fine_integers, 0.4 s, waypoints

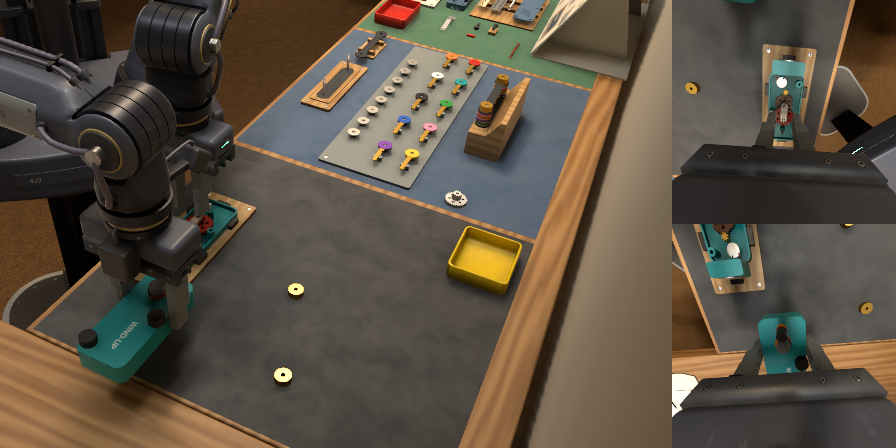R 581 22 73, 0 0 -100, 74 67 0, 57. L 419 105 71, 0 0 -100, -75 -67 0, 23. Base. Camera 1118 -32 643, -68 34 -65, 39 92 7
58129,2179,7324,12752,28670,-29,5738,41930,10465,7134,-28664,12854,7,2278,0,0,0

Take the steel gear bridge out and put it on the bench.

58151,2173,7338,12751,28668,-37,5248,41806,10536,4367,-28660,12861,25,2278,-2,-9,-3
